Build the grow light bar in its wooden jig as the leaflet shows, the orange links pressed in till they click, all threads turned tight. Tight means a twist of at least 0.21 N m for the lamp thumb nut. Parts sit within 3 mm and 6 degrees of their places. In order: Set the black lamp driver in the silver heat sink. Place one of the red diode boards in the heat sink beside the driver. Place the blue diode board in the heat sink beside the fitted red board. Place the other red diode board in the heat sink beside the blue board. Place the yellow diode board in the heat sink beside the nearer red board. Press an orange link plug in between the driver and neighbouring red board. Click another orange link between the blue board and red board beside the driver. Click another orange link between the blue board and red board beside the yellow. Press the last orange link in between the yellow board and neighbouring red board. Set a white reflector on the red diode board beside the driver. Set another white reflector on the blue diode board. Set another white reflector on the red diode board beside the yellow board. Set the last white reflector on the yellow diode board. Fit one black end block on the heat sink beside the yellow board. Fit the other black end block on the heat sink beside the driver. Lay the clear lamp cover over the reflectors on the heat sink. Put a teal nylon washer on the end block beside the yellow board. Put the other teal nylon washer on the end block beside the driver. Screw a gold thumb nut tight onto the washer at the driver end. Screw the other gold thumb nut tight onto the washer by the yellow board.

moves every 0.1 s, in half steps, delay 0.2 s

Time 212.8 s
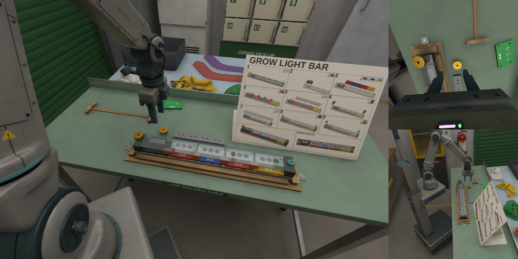C546 R469607369499600500517501599048e444490308

R506556509501444499500
R504544504500462500500
R503528503501480501500
R501512501501492501500
R500504500500496500500
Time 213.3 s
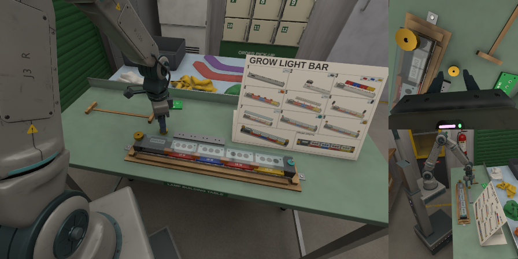C546 R471621371499600499468500595048e450495318

hold
R500500500
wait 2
R500502500
R501506501501502499500
R501514501
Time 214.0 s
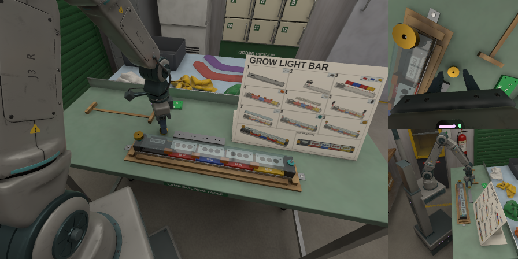C546 R471622372499600500465500594048e451496320

R501520501
R503524500499502499500
R503522500
R500514500501500499500
R500508500
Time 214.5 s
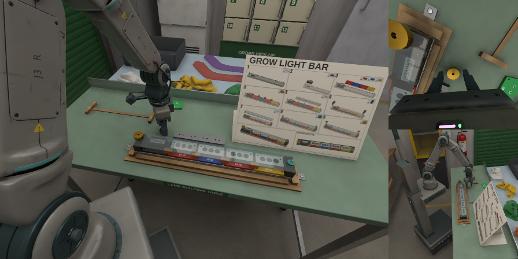C546 R472626372500600500467500594048e451498322

hold
hold
R500500500500500500473
hold
hold
